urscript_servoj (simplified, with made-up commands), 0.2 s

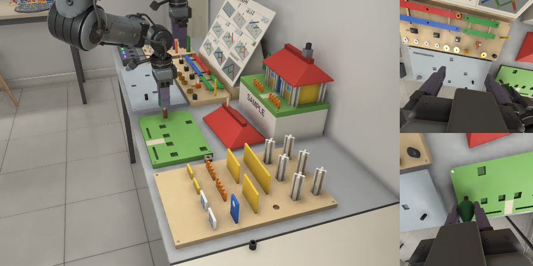R joints -15 -8 -53 77 50 -68 4, 185 60 72, 0 0 -100, 0 -100 0, 36. L joints -22 -1 5 117 6 -94 -11, 300 280 196, 0 0 -100, 0 -100 0, 94. Torso joints 686. Base. Camera 2 -941 611, 24 80 -55, 95 -30 -1
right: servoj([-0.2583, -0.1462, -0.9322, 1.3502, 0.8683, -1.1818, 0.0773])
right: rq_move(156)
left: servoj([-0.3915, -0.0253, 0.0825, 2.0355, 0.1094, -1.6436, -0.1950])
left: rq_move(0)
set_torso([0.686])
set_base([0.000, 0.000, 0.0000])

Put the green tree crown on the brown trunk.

right: servoj([-0.2541, -0.1360, -0.9344, 1.3492, 0.8330, -1.1842, 0.1150])
right: rq_move(182)
